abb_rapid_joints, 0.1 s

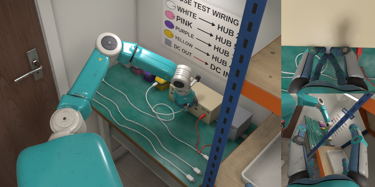R joints 41 64 16 128 125 -62 86, 338 -195 379, 20 97 -15, 97 -21 -9, 126, tips 0 -73 123, 72 0 123, 0 72 123, -72 0 123. L joints 102 74 -108 95 -90 61 20, 553 401 55, 26 15 -95, 90 -39 19, 9, tips 0 15 121, 16 0 123, 0 -8 121, -8 0 121. Torso joints 332. Base. Camera 31 -413 1011, 26 68 -68, 93 -37 0
T_ROB_R: MoveAbsJ [41.3,64.3,16.0,127.7,125.5,-61.7,86.4], vmax, fine, tool0;
T_ROB_R: g_MoveTo 126.1;
T_ROB_R: Set_thumb [0.0,-72.6,123.2];
T_ROB_R: Set_index [72.4,0.0,123.3];
T_ROB_R: Set_middle [0.0,72.4,123.3];
T_ROB_R: Set_ring [-72.4,0.0,123.3];
T_ROB_L: MoveAbsJ [101.9,73.9,-107.8,95.1,-90.3,61.2,20.1], vmax, fine, tool0;
T_ROB_L: g_MoveTo 9.4;
T_ROB_L: Set_thumb [0.0,14.7,121.3];
T_ROB_L: Set_index [15.9,0.0,122.8];
T_ROB_L: Set_middle [0.0,-8.1,120.9];
T_ROB_L: Set_ring [-7.5,0.0,121.0];
Set_torso [332.3];
Set_base [0.0,0.0,0.0];

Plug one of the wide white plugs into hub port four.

T_ROB_L: MoveAbsJ [102.1,74.2,-107.8,95.7,-90.4,61.4,20.4], vmax, fine, tool0;
T_ROB_L: g_MoveTo 37.3;
T_ROB_L: Set_thumb [0.0,25.4,123.4];
T_ROB_L: Set_index [25.4,0.0,122.8];
T_ROB_L: Set_middle [0.0,-26.9,123.0];
T_ROB_L: Set_ring [-27.4,0.0,123.1];
Set_base [-0.1,0.0,0.0];
